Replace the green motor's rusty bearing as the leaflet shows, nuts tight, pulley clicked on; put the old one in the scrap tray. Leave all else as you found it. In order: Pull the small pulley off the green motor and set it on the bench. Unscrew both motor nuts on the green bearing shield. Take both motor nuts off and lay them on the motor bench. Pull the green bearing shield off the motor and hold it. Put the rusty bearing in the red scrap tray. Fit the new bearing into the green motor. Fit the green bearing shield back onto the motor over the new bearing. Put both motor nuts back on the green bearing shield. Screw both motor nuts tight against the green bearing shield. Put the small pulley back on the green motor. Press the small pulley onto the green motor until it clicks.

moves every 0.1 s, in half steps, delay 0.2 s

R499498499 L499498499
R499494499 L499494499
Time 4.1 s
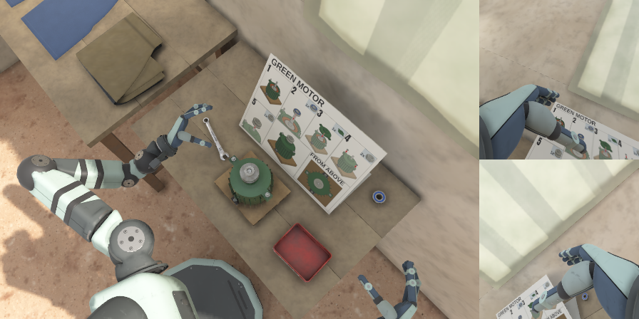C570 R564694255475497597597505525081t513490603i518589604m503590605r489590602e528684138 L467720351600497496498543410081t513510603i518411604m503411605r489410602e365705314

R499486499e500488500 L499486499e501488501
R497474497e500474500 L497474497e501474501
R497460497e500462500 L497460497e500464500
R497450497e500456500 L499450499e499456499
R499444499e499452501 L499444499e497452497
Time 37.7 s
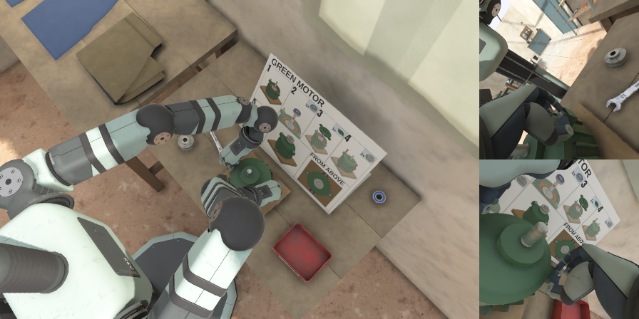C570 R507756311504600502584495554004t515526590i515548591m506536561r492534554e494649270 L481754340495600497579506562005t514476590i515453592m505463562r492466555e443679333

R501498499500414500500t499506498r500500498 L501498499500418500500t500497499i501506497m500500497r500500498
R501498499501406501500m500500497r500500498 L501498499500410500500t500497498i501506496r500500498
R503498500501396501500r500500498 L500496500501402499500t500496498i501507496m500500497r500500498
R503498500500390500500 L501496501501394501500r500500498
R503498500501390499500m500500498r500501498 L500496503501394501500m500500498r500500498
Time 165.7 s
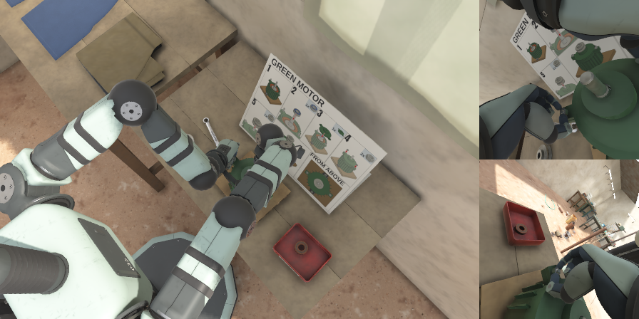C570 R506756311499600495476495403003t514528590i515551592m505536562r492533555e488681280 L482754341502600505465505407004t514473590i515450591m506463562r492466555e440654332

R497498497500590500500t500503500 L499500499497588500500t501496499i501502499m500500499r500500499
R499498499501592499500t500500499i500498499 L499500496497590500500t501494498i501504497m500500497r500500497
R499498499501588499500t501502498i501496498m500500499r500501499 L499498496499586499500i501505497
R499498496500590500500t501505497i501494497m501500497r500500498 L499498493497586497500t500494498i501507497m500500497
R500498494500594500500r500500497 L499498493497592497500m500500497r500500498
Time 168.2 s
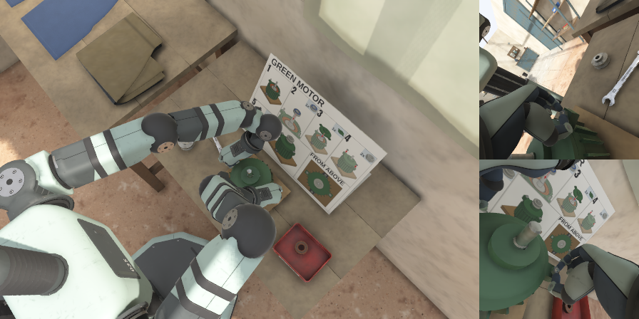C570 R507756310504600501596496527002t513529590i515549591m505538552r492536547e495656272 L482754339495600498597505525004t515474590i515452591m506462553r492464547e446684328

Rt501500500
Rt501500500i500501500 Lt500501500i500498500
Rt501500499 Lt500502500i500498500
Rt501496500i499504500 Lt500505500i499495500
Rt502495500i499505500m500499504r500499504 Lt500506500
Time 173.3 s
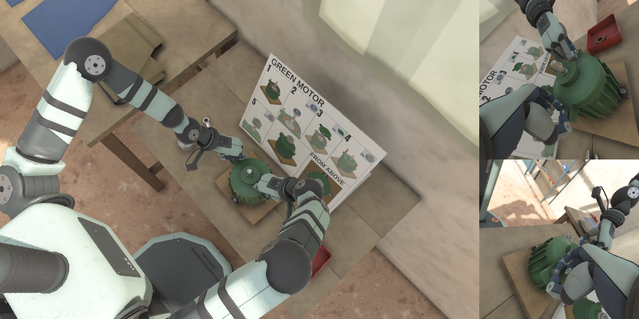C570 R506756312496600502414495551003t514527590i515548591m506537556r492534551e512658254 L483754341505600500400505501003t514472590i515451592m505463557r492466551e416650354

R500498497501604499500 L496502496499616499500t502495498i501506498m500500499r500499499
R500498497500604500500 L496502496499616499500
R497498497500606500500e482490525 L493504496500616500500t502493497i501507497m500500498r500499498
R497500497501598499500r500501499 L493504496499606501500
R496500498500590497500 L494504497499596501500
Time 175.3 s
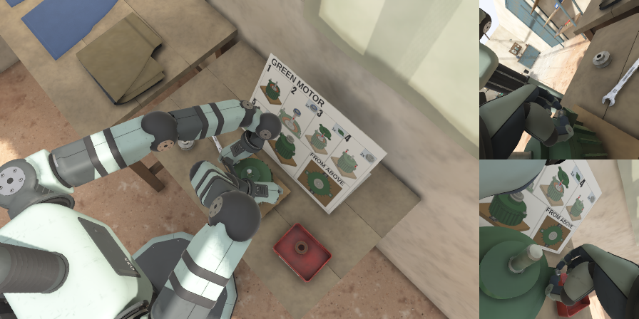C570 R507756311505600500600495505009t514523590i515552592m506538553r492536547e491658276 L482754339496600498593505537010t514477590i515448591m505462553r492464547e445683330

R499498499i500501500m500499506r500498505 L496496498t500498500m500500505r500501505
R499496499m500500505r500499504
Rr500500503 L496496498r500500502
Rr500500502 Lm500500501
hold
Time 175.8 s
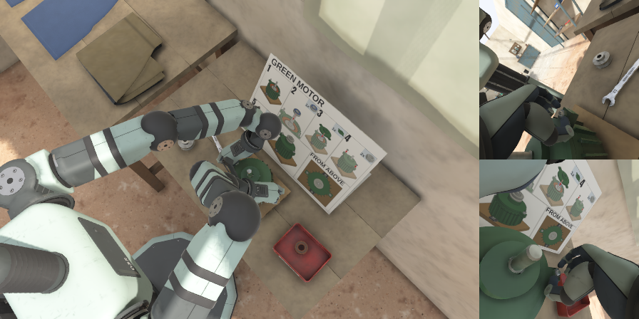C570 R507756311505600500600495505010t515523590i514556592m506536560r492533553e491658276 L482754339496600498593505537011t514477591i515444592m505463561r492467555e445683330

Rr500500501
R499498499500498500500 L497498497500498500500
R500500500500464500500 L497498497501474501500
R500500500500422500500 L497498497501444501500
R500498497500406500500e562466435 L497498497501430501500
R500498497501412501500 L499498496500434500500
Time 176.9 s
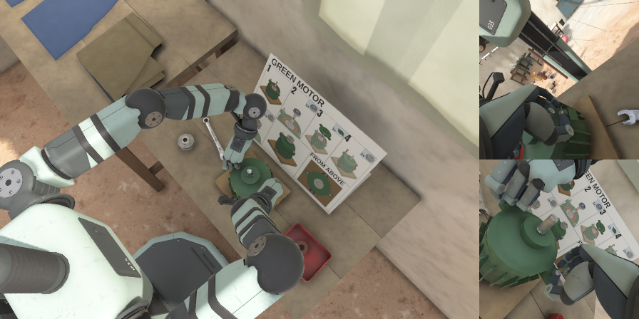C570 R507756311503600503551496586010t515523590i514556592m506536562r492534555e507649256 L482754339497600495544505590010t514477590i515444592m505463562r492466555e438676341

R497496503501398501500 L499496499501426501500
R497498503501394501500 L497498500500424500500
R497498500501390501500 L497498503500422500500
R496498498501390501500 L499498501500420500500
R496498498500390500500 L499498501501420499500
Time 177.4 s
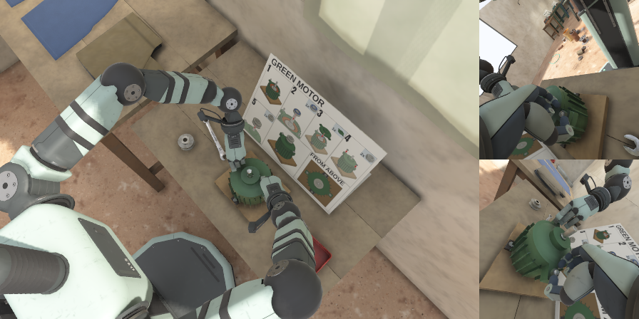C570 R507756312499600505464495593010t515523590i514556592m506536562r492534555e514651247 L482754340500600495478505597010t514477590i515444592m505463562r492466555e429664349

R496500498500392500500 L497498500503422500500e460470522
R494500497499394501500 L497498500501422501500
R494498497497394500500 L499498501501422501500
R494498497499392499500 L499498501503422500500
R496498496500394500500 L499498501503422500500
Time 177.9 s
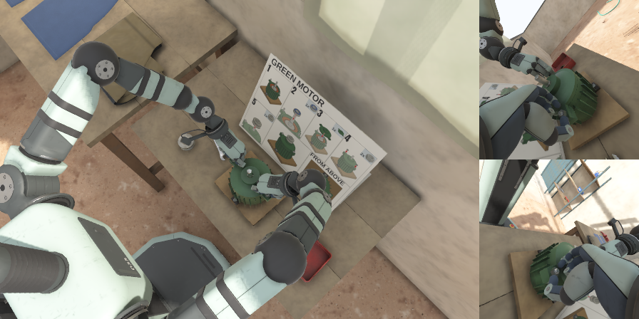C570 R506756312495600502402494519010t515523590i514556592m506536562r492534555e510663259 L482754340503600496418505557010t514477590i515444592m505463562r492466555e418654355

R497500494497392500500e446568551 L499498499501420501500
R497500494499394499500 L499498499501420501500
R494498494500394500500 L499498499503422500500
R497500494499394499500 L499500499503422500500e545500468
R497500494499416499500t500503501i501496500 L499500499503438500500t500497500i500503500
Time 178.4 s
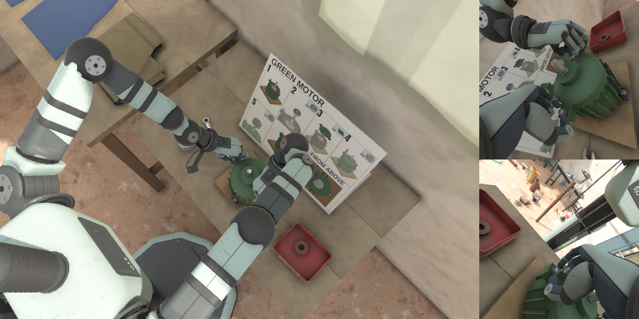C570 R506756312496600497424495435010t515523590i514556592m506536562r492534555e497678274 L482754341504600499400504495010t514477590i515444592m505463562r492466555e417649353

R499500496499460499500t500504501i501495500 L500500497501468499500t500496500i500505500
R500498494500490500500t500504500i501495500
R499500496i500497500 Lt500497500i500505500
Rt500502500i499500500 Li500505500
Li500503500
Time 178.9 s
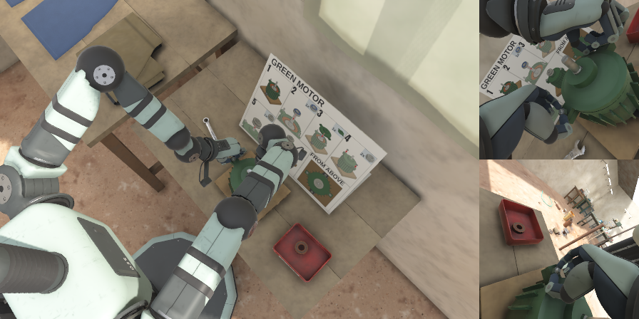C570 R506756311498600495472495404004t515527590i515552592m506536562r492534555e489682280 L482754341506600502411506454005t514473590i515448592m505463562r492466555e425649348

Rt500502500 Lt500498500i500499500
Rt500503500 Lt501494496i502509495m500500499r500500499
Rt499499500i500499500 Lt502485490i504518488m500500497r500500498
Rt501508496i502490495m500500499r500500499 Lt503479485i505523482r500500497
Rt502516489i504482488m500500497r500500497 Lm500500497
Rt503522484i505478483 Lt503477484i505524481m500500497r500500498
R499498496500520500500m500500497 L497500497500506500500r500500498
R499498496500556500500t503523484i505477483m500500497r500500498 L499500499500514500500m500500497r500500498
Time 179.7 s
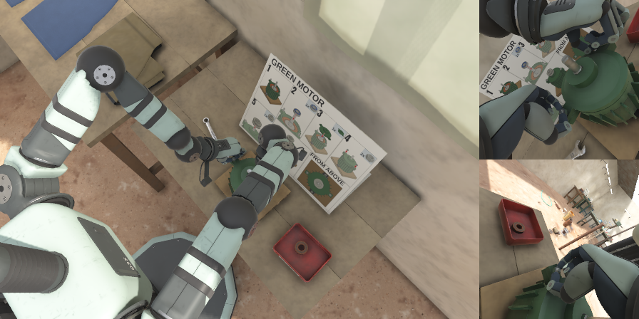C570 R506757311498600495471495404002t515530590i515551592m506536561r492534554e489682280 L482754341505600502411506454002t515471590i516450592m505463559r492466553e425649348

R499498499500584500500r500500498 L499500499500520500500
R499498499500592500500m500500497r500500498 L500500497500522500500m500500498r500500498
R497500497501594499500 L499500496500522500500m500500498r500500498
R497500497500592500500i505477482m500500498r500500498 L499500496500522500500
R496500498500592500500 L499500496500522500500
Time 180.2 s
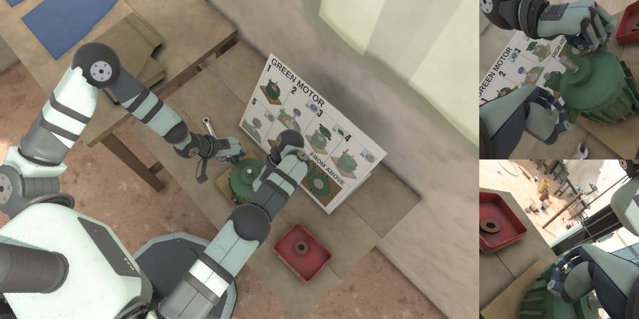C570 R506756311496600496427494432001t514530590i516551592m506537556r492534551e497679274 L482754341505600502406505466002t515471590i516450592m505463555r492466550e422649350

R497500500500592500500t504523483m500501498r500501498 L499500496500522500500m500499499r500499499
R497500500500592500500 L499500496499522499500
R497500500501592501500 L499500496499522499500
R497500500501592499500 L499500496500524500500
R497498500501592499500r500501499 L499500496500524500500t504477483r500499499
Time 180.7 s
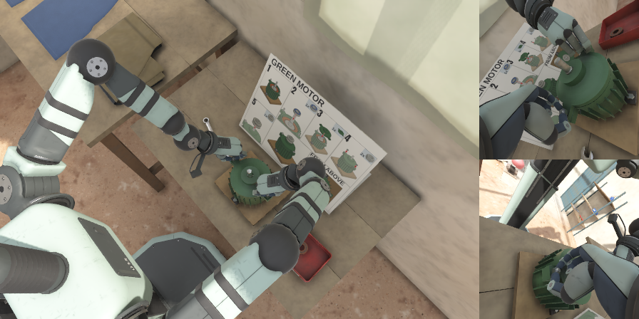C570 R506756312495600500401495510002t514529590i515550592m506537553r492535548e508667262 L482754341505600501401505485002t514471591i516450593m505462553r492466548e418649353

R497498500500584500500 L499500496499528499500
R497498500501568501500 L499500496499536499500
R496498501501558499500 L499502496499542499500
R497498503501552499500 L499502496500544500500
R497498503500550500500e506494483 L497502494500544500500
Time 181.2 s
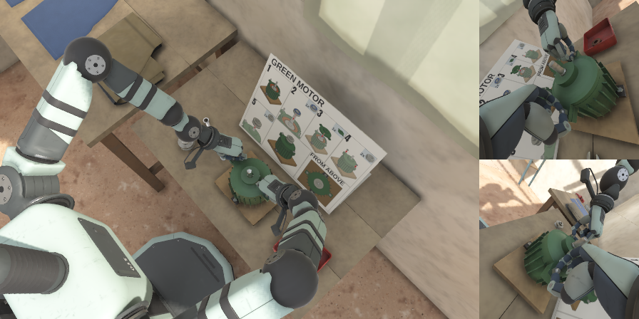C570 R507756311496600504436495577002t514529591i515550592m506538553r492536547e514655250 L483754341505600499401505510002t514471591i516451593m505462553r492464547e416650355

R497498503500550500500 L497502494499544499500
R499500501501554499500 L497502494499546499500
R499500501501554499500 L497502494499546499500
R499500501501554499500 L497502494500546500500
R497500503501552499500 L497502494500544500500
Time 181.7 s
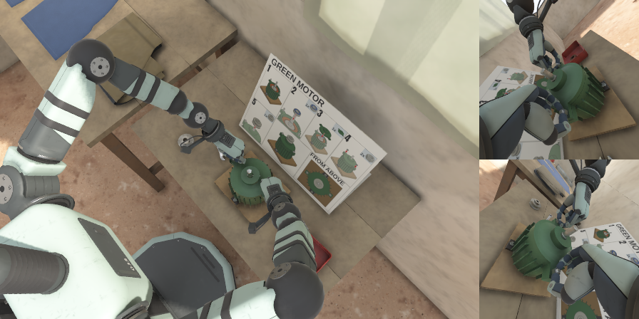C570 R507756311499600505479495598002t514529591i515550592m506538553r492536547e515652246 L483754341505600497412505548002t514471591i516451593m505462553r492464547e417653355

R497500503500552500500 L497502494500544500500
R499500501500554500500 L496502493499546499500
R500500503500554500500t506524482i505479483 L496502493499546499500
R500500503501554499500 L494502494500544500500
R500500503500554497500 L494502494500544500500
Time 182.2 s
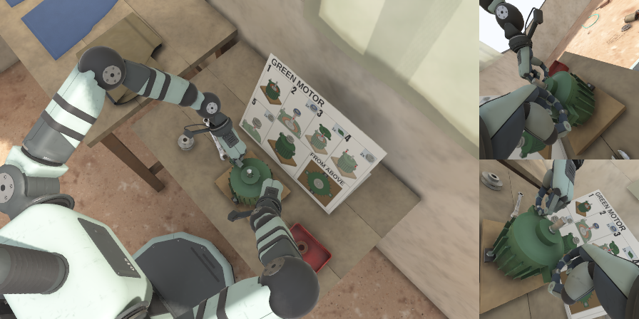C570 R507756311501600505522495597002t513529591i515550592m506538553r492536547e512649249 L483754341503600496435505576002t514471591i516451593m505462553r492464547e422657353

R499502501499554499500 L494502494500544500500
R499502501500554500500t509525481e471518550 L494502494497546500500
R499500501501554499500 L493502493499546501500
R496500504501542499500t505514492i502489493 L493502493500534500500t502487492i503514491
Rt500496502i500503502 L494502494500518500500t500499500i500500501
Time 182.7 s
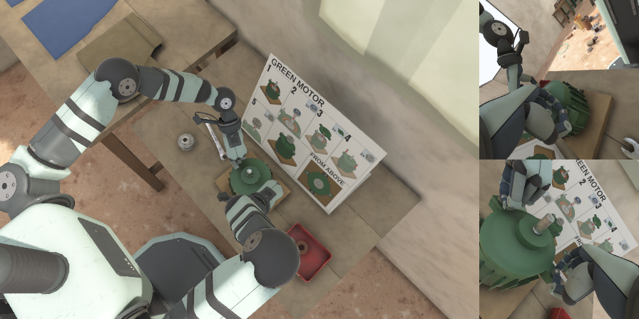C570 R507756310503600503569495572002t511529590i515549591m506538553r492536547e505650259 L483754340501600495474505596002t515471591i515451593m505462553r492464547e428663350

Ri499504502 Lt500499500i500499500
R489498505500500500500t501494502 Lt500501500i500498500
R493500504i499503501 Li500498500
Rt502498500i499502500 Lt500501500i500498500
Rt502495500i499505500 L499500499t500505500i499495500
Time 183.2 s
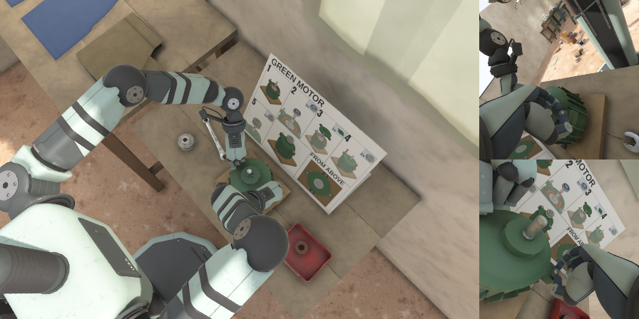C570 R507756311504600504581494558003t508528591i516550592m506538553r492536547e502652265 L483754340500600495490505599004t515473591i515450593m505462553r492464547e430665349

Rt504494500i499505499m500499504r500499504 Lt499506500i499494499m500501504r500501504
Rt505495500m500499506 Lt500503500m500500505
Rt504497500m500499506r500499505 Li500498499m500500505r500501505
R497498497t504499500m500500505r500499505 Lt500499500m500500505r500501505
L499496499m500501504
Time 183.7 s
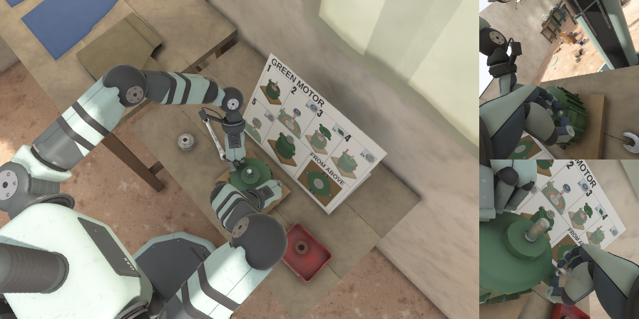C570 R507756311504600503581495558011t512522590i515555592m506537555r492535549e501652265 L482755340500600495490505599012t515478591i514445592m505463555r492465549e430666349

R499496499t500502500m500500502 L499494499r500500503
Rt498502500 Lm500500502
Rt498502500
hold
Li500501500
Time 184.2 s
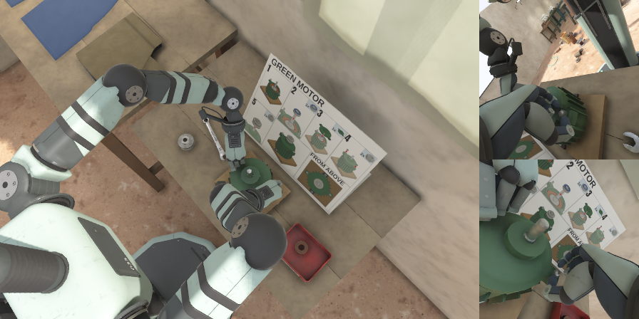C570 R507756311504600503581495558012t515522590i515556591m506536562r492534555e501652265 L482754340500600495490505599011t515478591i514444592m505464562r492466555e430665349

hold
hold
L500500497
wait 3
R499500499499468501500 L499498499500478500500
R499500499499434501500 L499498499501454499500
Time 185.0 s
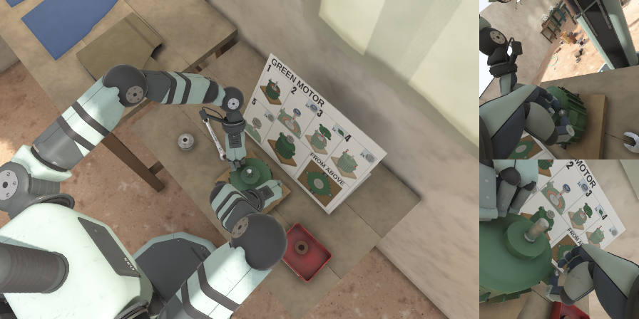C570 R507756311504600503581495558011t514523590i515556591m506536562r492534555e501652265 L483754340500600495490505599011t515478591i515444592m505463562r492466555e430665349

R500498497500418500500 L500498497501444499500
R500496497500414500500 L500498497500442500500
R500496500503410500500 L499498499500440500500e466478522
R498496504504402502500 L499498501501436501500
R498498504501394501500e520522475 L499498501501430501500
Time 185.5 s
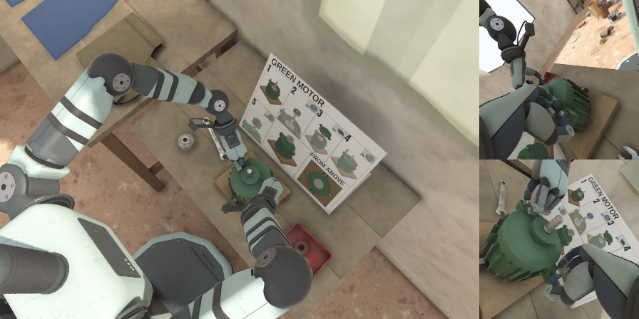C570 R507756311502600503533496594011t514523590i515556591m506536562r492534555e510649252 L483754340503600495449505586011t515478591i514444592m505463562r492466555e425659352

R499498501501390501500 L497498500500428500500
R497498500501388501500 L497498500501426499500
R497498500501388501500 L497498500503426500500
R496498498500388500500 L496498501501426501500
R494498497500390500500 L499498501501426501500
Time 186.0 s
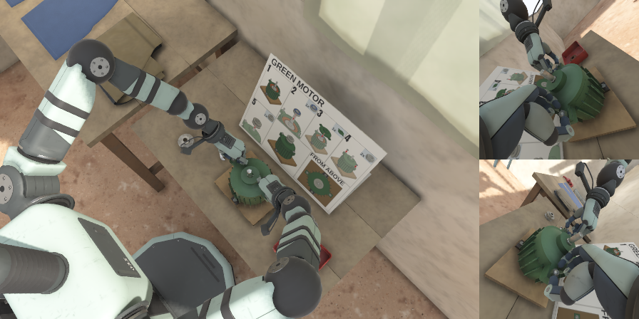C570 R507756312497600504440495580011t514523590i515556591m506536562r492534555e514654248 L483754340505600498407505537011t515478591i514444592m505463562r492466555e417652355

R494498497499390501500 L497500500501424501500
R496500496499390501500 L499500499501424501500e533492474
R497500494499390499500 L497498500501426501500
R497500494499390499500 L497500500501426501500
R496500496499394499500i500499500 L499500499504428502500t500499500i500501500
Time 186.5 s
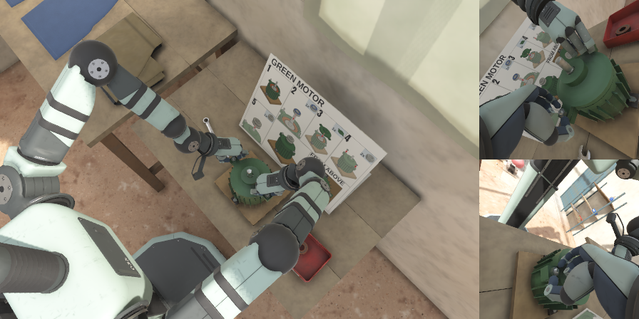C570 R506756312494600501400494502011t514523590i515556591m506536562r492534555e507668264 L482754341505600501403505477011t515478591i514444592m505463562r492466555e420649351

R496500496499426501500t500504500i500496500 L500500497503450500500t500496500i501505500
R496498496500470500500i500495500 L500500497501478501500t500495500
Rt500504500i500495500 L499500499501494501500i501505500
R497498497499500499500t500498500i501495500 Li500505500
Rt500500499i500499499 Lt500503500i500505500
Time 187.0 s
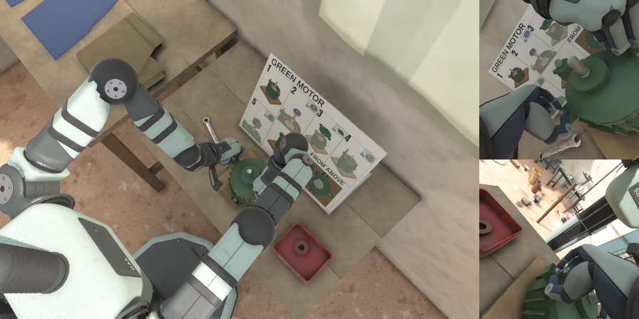C570 R506756311496600497425495434007t514525591i515552591m506536562r492534555e497680274 L482754341504600503426505433006t515474591i515449592m505463562r492466555e432650341

Rt501508496i502493496m500500499r500500499 Lt500500498i500503498
Rt502518491i503485490m500500498r500500498 Lt501489494i502511493m500500498r500500498
Rt503523486i505479484m500500497r500500497 Lt502480488i504518486m500500497
Rt503520488m500500497 Lt503477486i505521483r500500497
R497498497500502500500t503522487i505478484m500500497r500500498 L497500497500502500500t503478486m500500497
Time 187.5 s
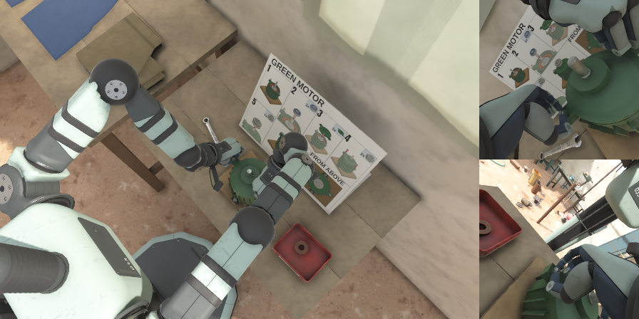C570 R506756311496600496425495434002t515528589i516550591m506536560r492534554e497680274 L482754341504600504426505433003t515473590i515452592m505463561r492466554e432650341

R497500497500518500500i505478483m500500497r500500498 L497500497499518499500t503476485i505523482r500500498
R497500497500538500500t503521486r500500498 L499502499499538499500i505523481m500500497r500500498
R499500499500550500500t504521485m500500497r500500498 L500502497499550499500t503477484r500500498e457502544
R499500499500554500500 L500502497500552500500
R499500499500552500500r500501498 L500502497499552499500m500500498r500500498
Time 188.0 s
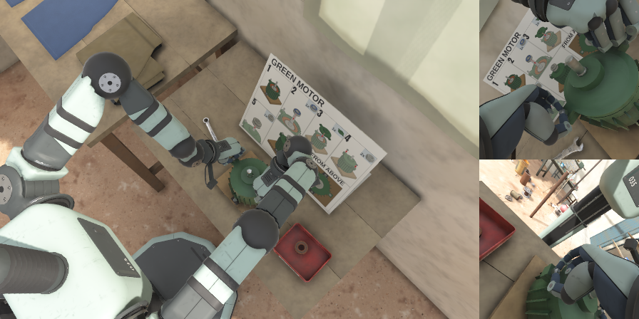C570 R506756311496600497415495448002t514529590i515550592m506536556r492534550e499678272 L482754341505600503415505447002t515472590i516451592m505463557r492466551e428649344

R499500499501552501500i505478482m500501498 L502500496499554499500
R499500499501554501500 L500500494499556499500
R499500499500554500500 L500500494499556499500m500500498r500499498
R499500499500554500500t504522485r500501499 L500502494499554499500
R499500499500552500500 L500502494499554499500
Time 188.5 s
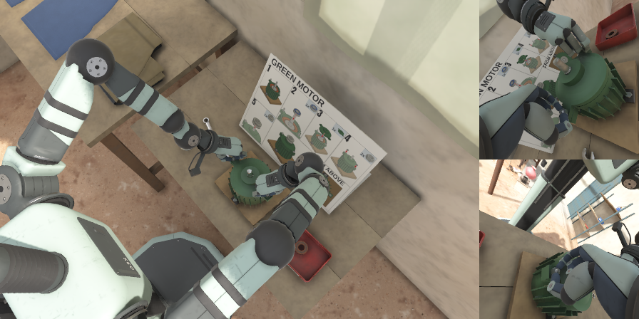C570 R506756312495600500400495494002t514529590i516550592m506537553r492535548e506671266 L483754341505600500400505493002t516472590i515451592m505463555r492466549e419649353

R499500499500552500500 L500502494499554499500
R499502499500554500500e519476465 L499502493499556499500i506524480m500499499r499499499
R497502497500554500500 L499502490500554500500
R497500494500552500500 L499502490500554500500
R500502486500552500500t506517489i504481486 L496502490500556500500
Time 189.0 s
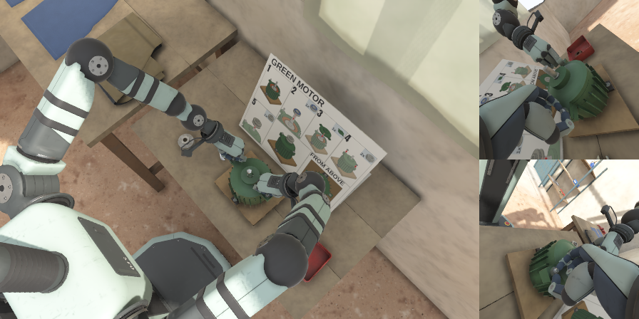C570 R506756313496600502409495542000t511529590i516547590m506537553r492536547e511662258 L483754342505600498408506539003t520473590i515451593m505463553r491464547e417652355

R500500486500552500500i504482487 L495502489500556500500
R499500484499552501500t502496504i499503503m500499505r500499504 L493502487500556500500t493477483i506524478
R499502484499552501500m500499507r500499506 L492504486500554500500t494479486i505522482
R499502484500536500500t504491503i499507502 L489504483499538501500t501493496i502509494
Rt504485504i499508501r500499505 Lt507502501i500497501
